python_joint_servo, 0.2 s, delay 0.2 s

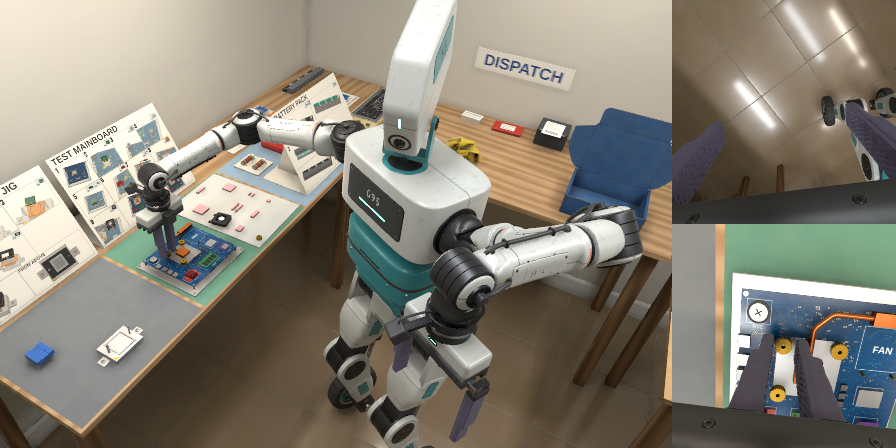R joints 75 60 -84 71 -95 80 -105, 511 -461 55, 0 0 -100, -90 -44 0, 23. L joints 1 134 7 90 135 -96 6, 362 447 415, 0 0 -100, 0 -100 0, 128. Torso joints 384. Base. Camera 767 748 1146, -44 -63 -64, -84 54 5
right.servo_j([1.302, 1.046, -1.469, 1.244, -1.658, 1.403, -1.833])
right.gripper.move(0.023)
left.servo_j([0.023, 2.346, 0.126, 1.579, 2.353, -1.677, 0.096])
left.gripper.move(0.128)
torso.move(0.384)
base.move(0.000, 0.000, 0.000)

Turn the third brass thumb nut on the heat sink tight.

right.servo_j([1.302, 1.048, -1.468, 1.245, -1.658, 1.402, -1.816])
right.gripper.move(0.000)
